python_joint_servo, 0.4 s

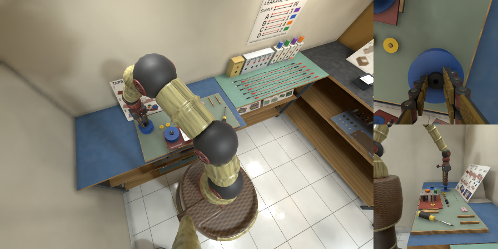R joints -19 24 33 85 0 37 10, 591 191 889, 0 0 -100, -16 99 0, 25. Torso joints 254. Camera 37 163 1727, 43 -23 -87, -47 -88 0
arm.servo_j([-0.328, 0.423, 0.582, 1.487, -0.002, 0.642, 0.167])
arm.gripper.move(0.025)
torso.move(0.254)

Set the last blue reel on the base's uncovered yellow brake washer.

arm.servo_j([-0.327, 0.397, 0.572, 1.499, -0.001, 0.666, 0.166])
arm.gripper.move(0.000)
